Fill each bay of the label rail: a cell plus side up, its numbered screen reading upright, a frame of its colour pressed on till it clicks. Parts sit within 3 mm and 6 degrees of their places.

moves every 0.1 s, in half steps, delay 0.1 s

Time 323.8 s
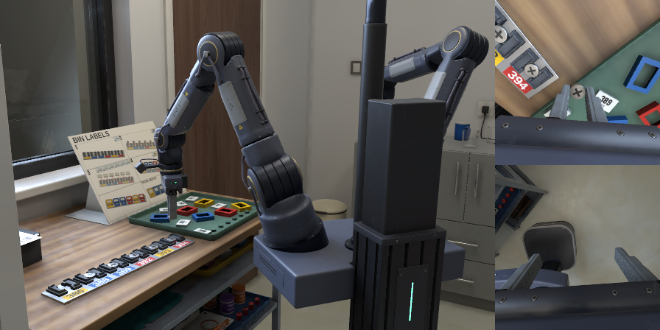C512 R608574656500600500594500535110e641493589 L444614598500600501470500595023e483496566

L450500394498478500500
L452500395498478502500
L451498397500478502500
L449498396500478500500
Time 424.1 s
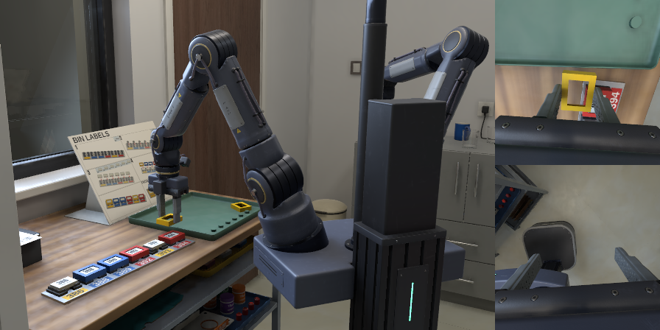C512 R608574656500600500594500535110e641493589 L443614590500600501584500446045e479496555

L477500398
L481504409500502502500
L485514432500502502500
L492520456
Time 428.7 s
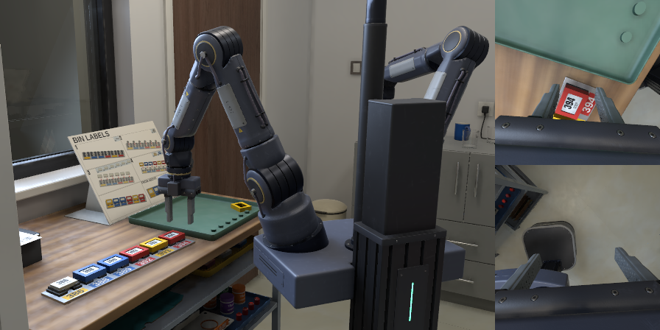C512 R608574656500600500594500535110e641493589 L454614593500600499597500475053e482495551

L560498598500462500500
L562498600500462500500
L560500600502464500500
L560500600502464498500
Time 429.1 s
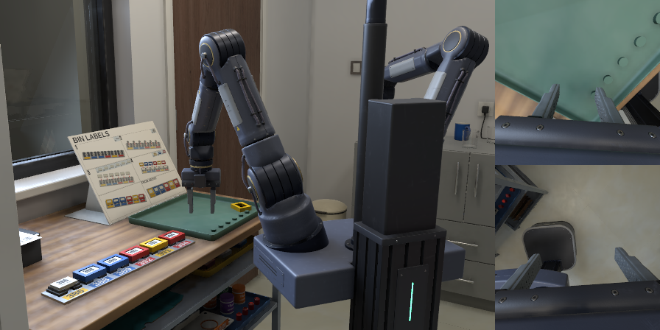C512 R608574656500600500594500535110e641493589 L467614615500600499600500502053e484495565

L560498598502464498500
L560498598502464500500
L560500598500464500500
L561500596500464498500
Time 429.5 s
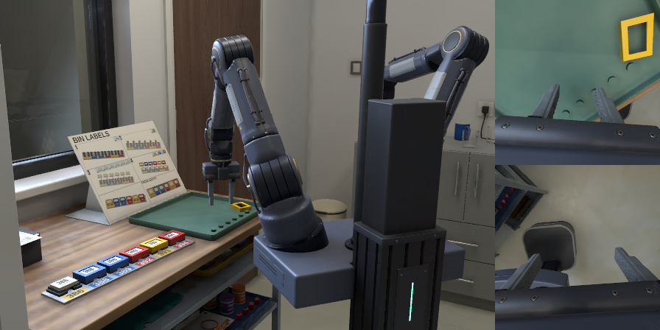C512 R608574656500600500594500535110e641493589 L480614636500600499596500529053e490498581

L557506591502466500500
L548512577502472500500
L534520556502480500500
L521522537502486498500
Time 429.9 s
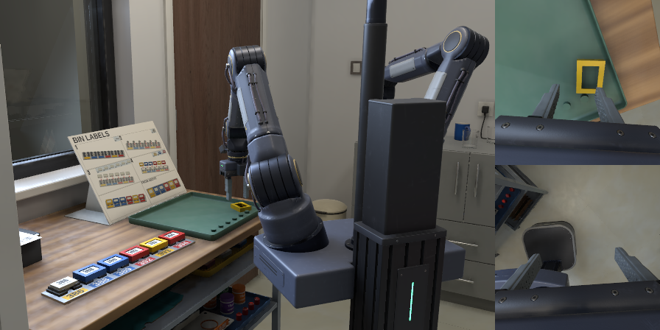C512 R608574656500600500594500535110e641493589 L492616655500600499586500551053e499504596

L509514516
L502504502500498500500
hold
hold
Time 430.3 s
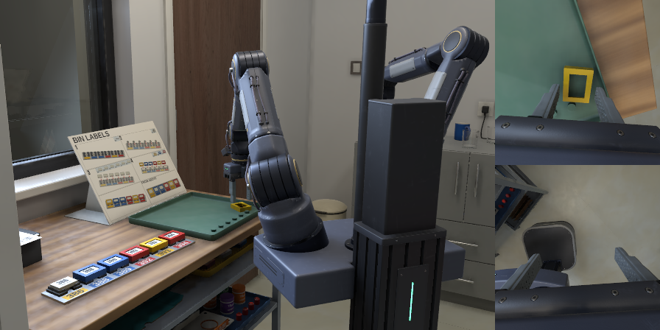C512 R608574656500600500594500535110e641493589 L494618658500600499584500555053e501507601

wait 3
L497500495
hold
L498498498
hold
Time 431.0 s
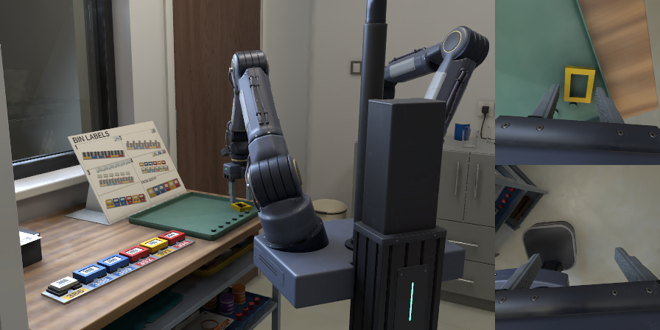C512 R608574656500600500594500535110e641493589 L494619658500600500584500555053e501507601

hold
L500518500
L500534500
L500530498
L500516498502500500481
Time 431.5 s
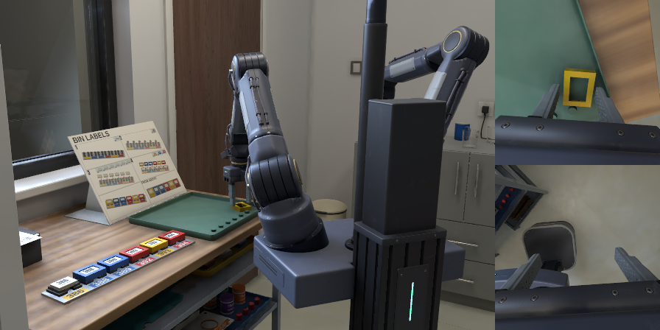C512 R608574656500600500594500535110e641493589 L494622658500600499584500555053e501509603

hold
hold
hold
hold
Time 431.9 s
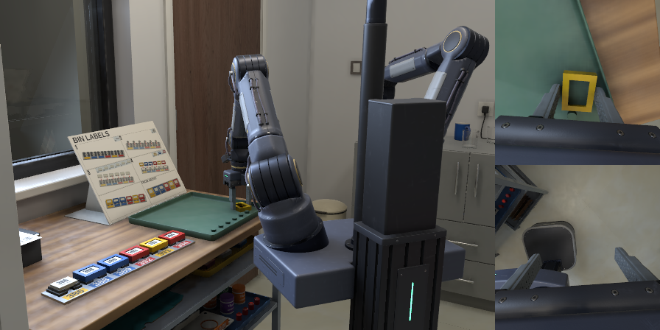C512 R608574656500600500594500535110e641493589 L494624658500600500584500555045e501510604

hold
L500494498
L500476498
L499456494500498500500
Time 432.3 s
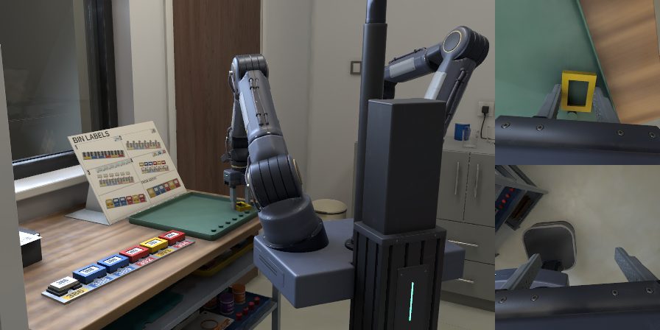C512 R608574656500600500594500535110e641493589 L494624658500600500584500555045e501510604

L488450477500492500500
L474458458500484500500
L458474433498476498500
L446490414498468500500
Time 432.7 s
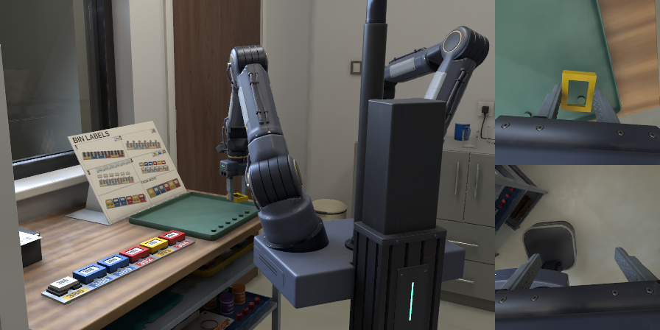C512 R608574656500600500594500535110e641493589 L490614652500600500579500562045e500504596

L440498402500464500500
L439498398500464500500
L436498393500462500500
L437500394498462500500
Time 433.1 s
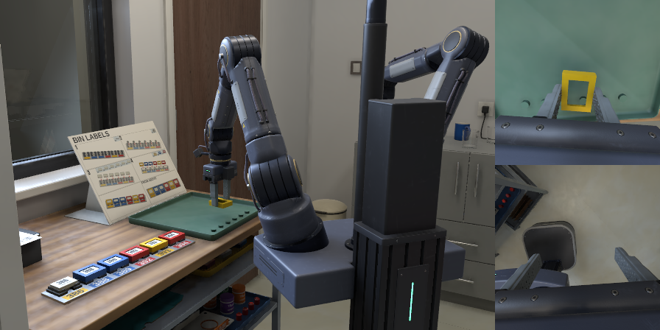C512 R608574656500600500594500535110e641493589 L477614631500600500559499580045e495498583

L437500396498462500500
L437500398500462502500
L436498393500460502500
L437498396500462500500
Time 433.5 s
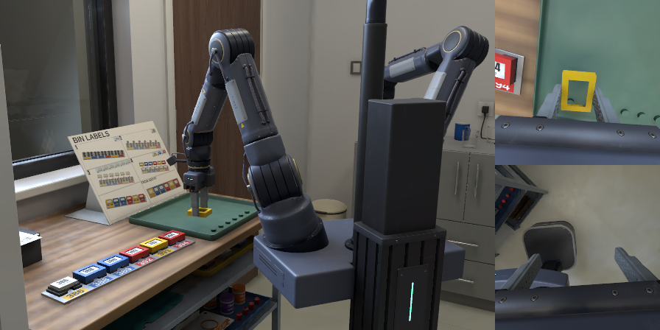C512 R608574656500600500594500535110e641493589 L462614609500600501533499594045e490494569

L437500398498462500500
L437500396498462500500
L439498396498462502500
L437498396500462502500
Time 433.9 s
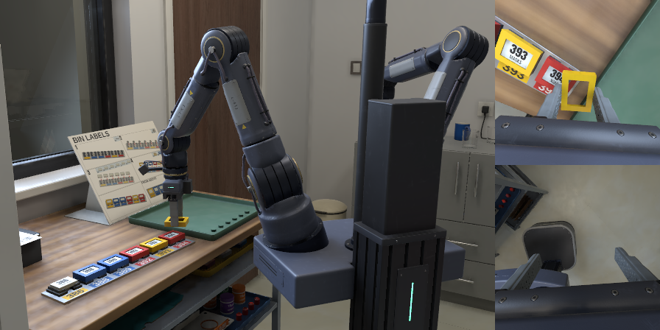C512 R608574656500600500594500535110e641493589 L448614586501600500504500600045e486493558

L437500398500462500500
L437500398500462500500
L437498396498462502500
L437498396498462502500
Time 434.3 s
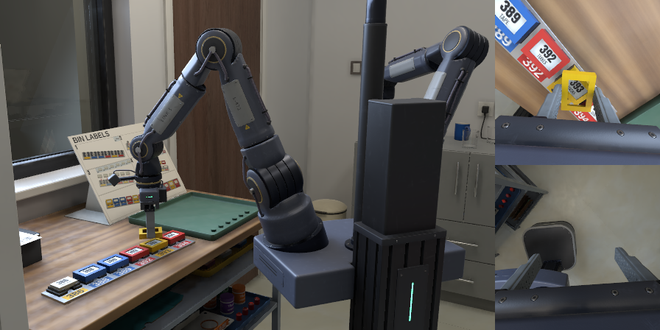C512 R608574656500600500594500535110e641493589 L434614564500600501475500597045e483494553

L436500393500462500500
L437500396500462500500
L437498396500462502500
L437498396500462502500
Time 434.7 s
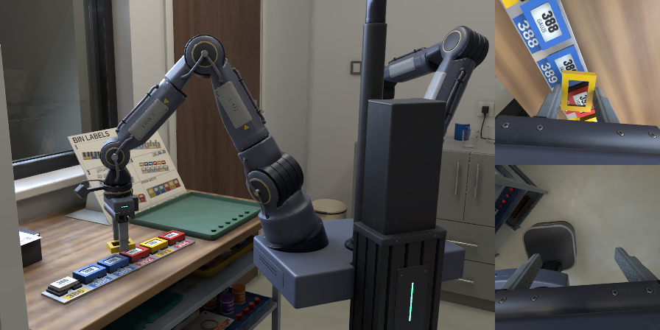C512 R608574656500600500594500535110e641493589 L420614541501600500448500586045e474499556

L439500398498462500500
L439500398498462500500
L443502407500466502500
L451504417500470502500
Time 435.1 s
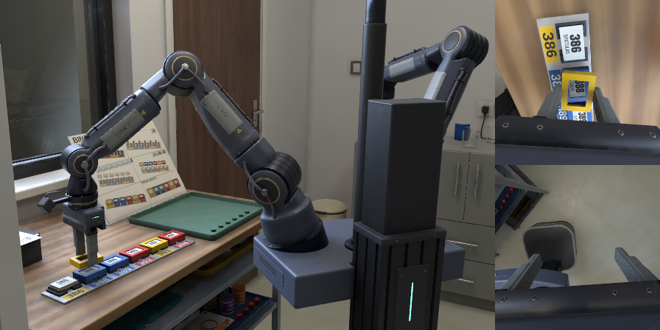C512 R607574656500600500594500535110e641493589 L406614519501600500426501568045e460509556

L463512438500478502500
L477520461500486502500
L492514480
L499504494
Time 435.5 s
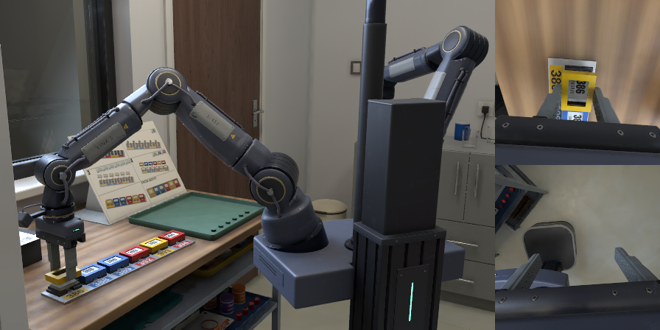C512 R607574656500600500594500535110e641493589 L398617508500600500417500556045e451519551

hold
hold
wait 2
L504496501
hold
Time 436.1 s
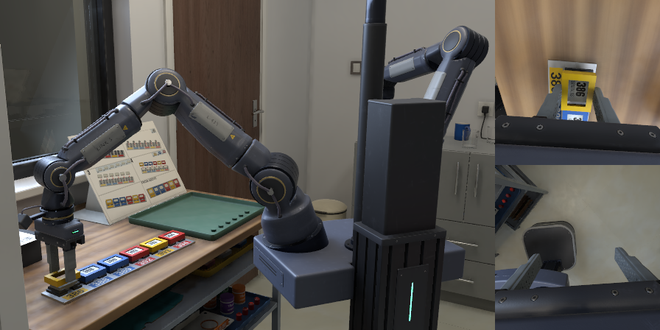C512 R607574656500600500594500535110e641493589 L398617507500600500417500556045e450519551

L504498501
hold
hold
L502502502
L503504505
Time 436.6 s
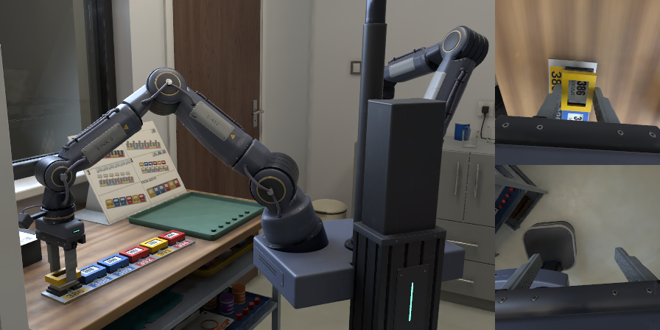C512 R607574656500600500594500535110e641493589 L399617508500600500417500556045e450519551

L504508503
L502512500
L502514500
L502512500
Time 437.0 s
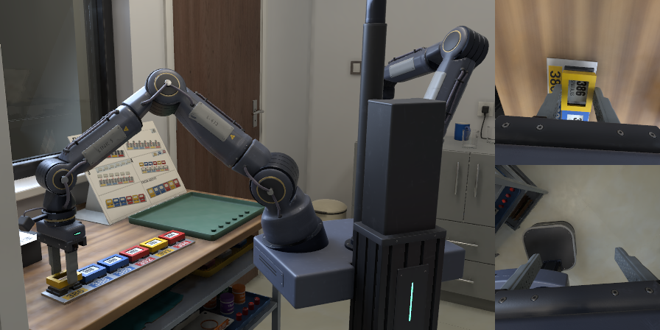C512 R607574656500600500594500535110e641493589 L399619508500600500417500556045e450520552

L502506498
hold
hold
L502498498
L503494496
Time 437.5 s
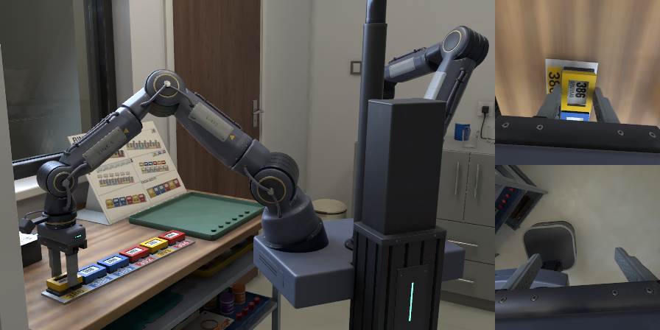C512 R608574656500600500594500535110e641493589 L399621509500600499417500556045e449520552

hold
L500498498
L500504500
L502508500
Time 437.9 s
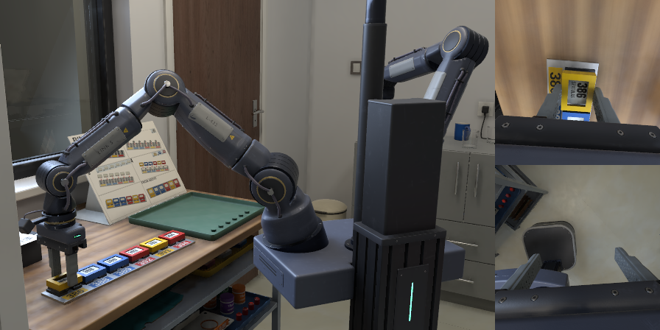C512 R607574656500600500594500535110e641493589 L399620508500600500417500556045e450520551

hold
hold
hold
L502500500
L500494500
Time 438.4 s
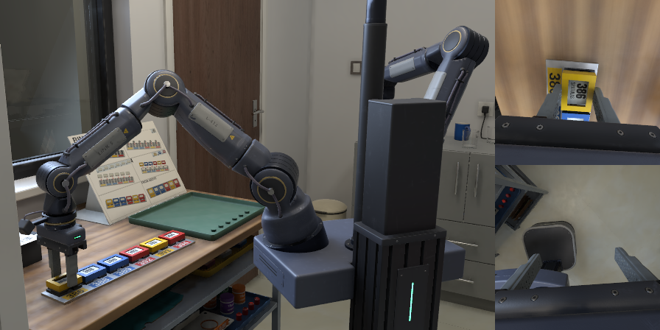C512 R608574656500600500594500535110e641493589 L399620508499600500417499556045e449520551

hold
L502498500
L502504500
L502508500
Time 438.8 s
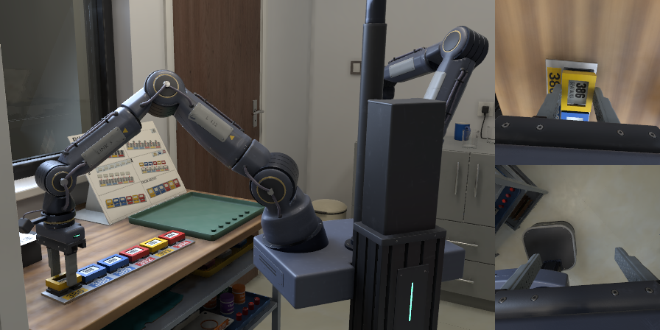C512 R607574656500600500594500535110e641493589 L399620508500600500417500556045e449520551

hold
hold
hold
L502506500
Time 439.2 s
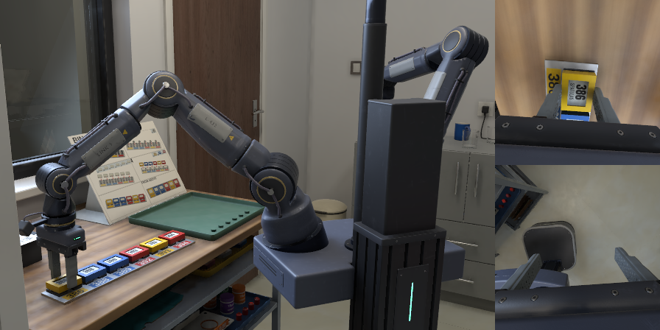C512 R607574656500600500594500535110e641493589 L399621508500600500417500556045e449521551

L502512500
L502516500
L502522500
hold
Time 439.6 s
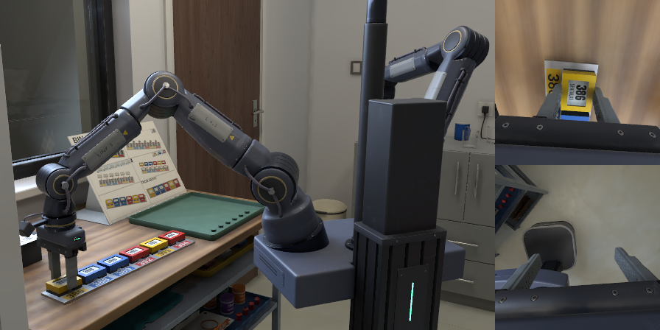C512 R608574656500600500594500535110e641493589 L399622508499600500417500556045e449521551

L502522500
Le491514506
hold
hold
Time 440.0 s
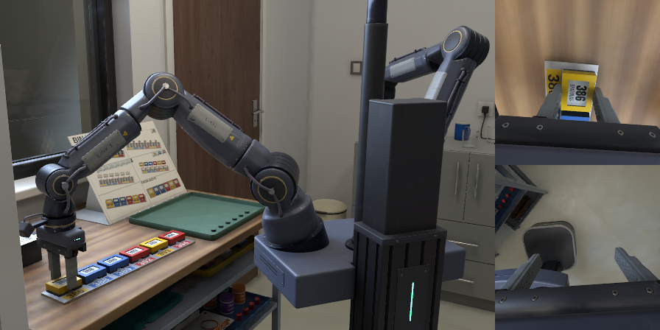C512 R608574656500600500594500535110e641493589 L399622508500600500417500556045e448522552

L502510500
L502500500500500498510
L504498501500500500508
hold
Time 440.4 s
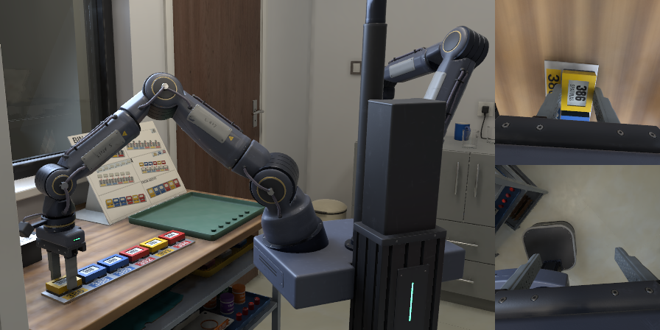C512 R607574656500600500594500535110e641493589 L399622508500600500417500556045e448522552

hold
hold
hold
L500494498
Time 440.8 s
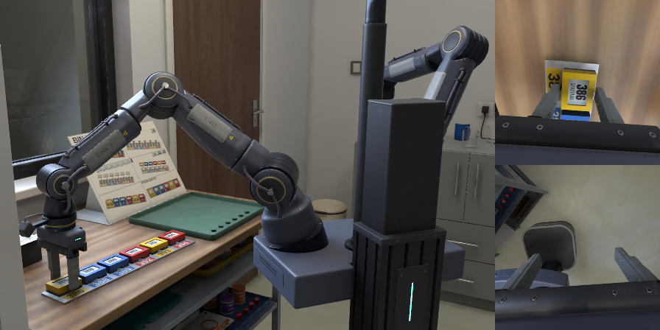C512 R607574656500600500594500535110e641493589 L399622508500600500417500556053e449521552

L500476498
L502452500500500500527
L508430502
L513416505
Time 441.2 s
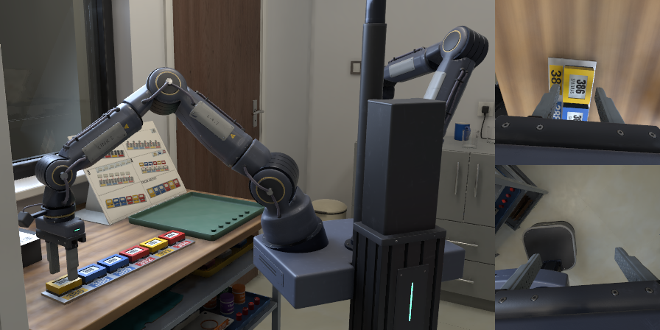C512 R607574656500600500594500535110e641493589 L399615508500600500417500556053e451519552

L525408507
L536408511
L546410515
L550416516
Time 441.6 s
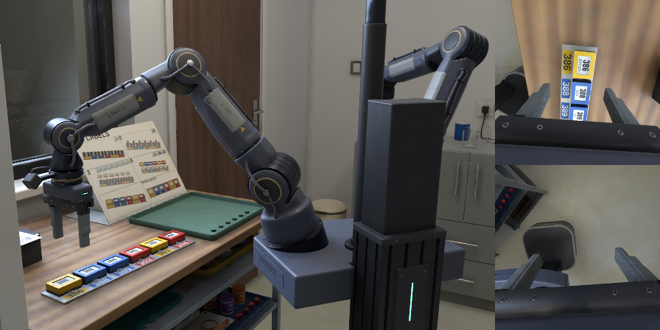C512 R607574656500600500594500535110e641493589 L405595510500600500417500556080e462507552

L550428516
L546446515
L535464511
L521478506
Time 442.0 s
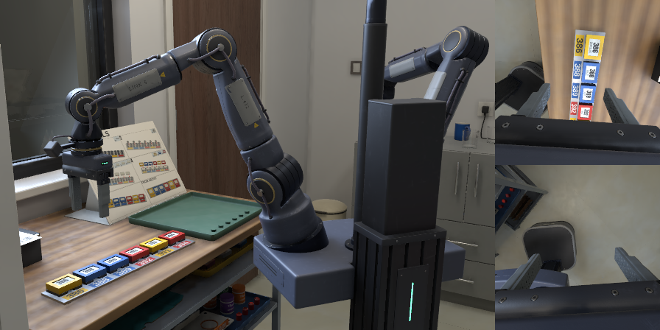C512 R608574656500600500594500535110e641493589 L415581514500600500417500556080e479496546

L512490502
L504496501
hold
hold
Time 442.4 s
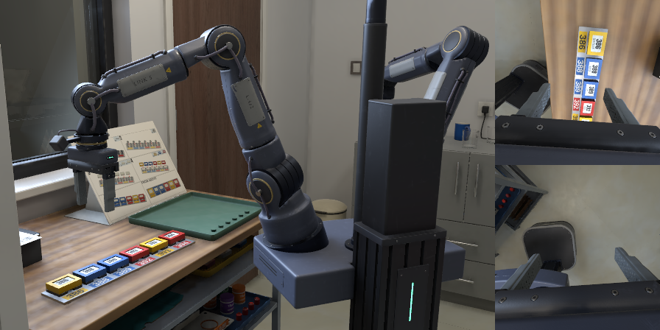C512 R608574656500600500594500535110e641493589 L417579514500600500417500556080e485494543

hold
hold
hold
hold
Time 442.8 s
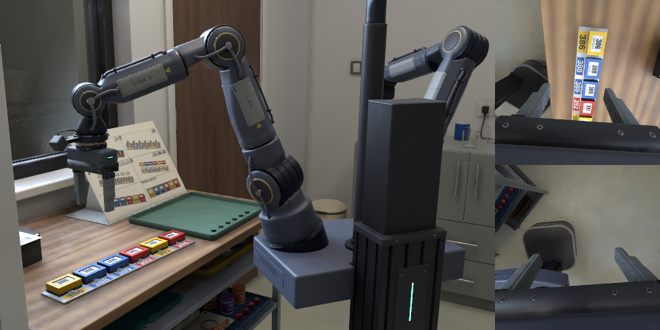C512 R608574656500600500594500535110e641493589 L417579514500600500417500556080e484494543

hold
hold
hold
hold
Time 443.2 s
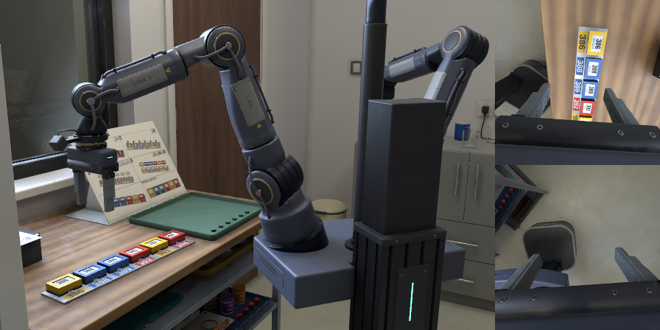C512 R608574656500600500594500535110e641493589 L417579514500600500417500556080e484494543

done
